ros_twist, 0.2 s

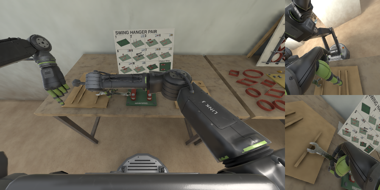R 477 187 23, 1 -1 -100, 100 -6 2, 4, tips 17 32 107, 18 60 109, 6 43 70, -10 40 63, -21 40 57. L 407 401 97, 1 0 -100, 91 41 1, 69, tips 15 11 123, 15 -103 125, 6 -44 74, -10 -40 66, -21 -39 60. Base. Head 0 50. Camera 100 4 462, 64 0 -77, 0 -100 0

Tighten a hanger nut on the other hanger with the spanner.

right_twist: {linear: {x: 0.000, y: 0.000, z: 0.000}, angular: {x: 0.00, y: 0.00, z: 0.00}}
right_gripper: {position: 0.000}
right_thumb: {thumb_x: 0.000, thumb_y: 0.000, thumb_z: 0.000}
right_index: {index_x: 0.000, index_y: 0.000, index_z: 0.000}
right_middle: {middle_x: 0.000, middle_y: 0.000, middle_z: 0.000}
right_ring: {ring_x: 0.000, ring_y: 0.000, ring_z: 0.000}
right_little: {little_x: 0.000, little_y: 0.000, little_z: 0.000}
left_twist: {linear: {x: 0.000, y: 0.000, z: 0.000}, angular: {x: 0.00, y: 0.00, z: 0.00}}
left_gripper: {position: 0.072}
left_thumb: {thumb_x: 0.000, thumb_y: 0.000, thumb_z: 0.000}
left_index: {index_x: 0.000, index_y: 0.000, index_z: 0.000}
left_middle: {middle_x: 0.000, middle_y: 0.000, middle_z: 0.000}
left_ring: {ring_x: 0.000, ring_y: 0.000, ring_z: 0.000}
left_little: {little_x: 0.000, little_y: 0.000, little_z: 0.000}
cmd_vel: {linear: {x: 0.000, y: 0.000}, angular: {z: 0.00}}
head: {pan: 0.00, tilt: 0.00}
